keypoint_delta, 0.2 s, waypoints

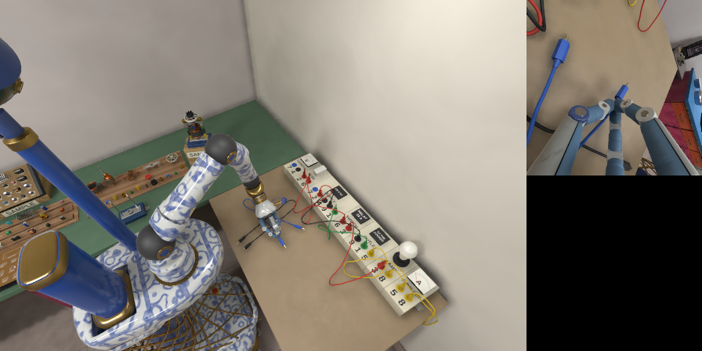R -45 1007 527, 37 67 -65, -60 -36 -71, 0, tips 0 -7 147, 4 3 148, -7 6 149. Base. Camera 1052, -8 76 64, 99 10 0

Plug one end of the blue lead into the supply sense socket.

R502486498499500499499500499t500505498i494496496m508493495 B500500500
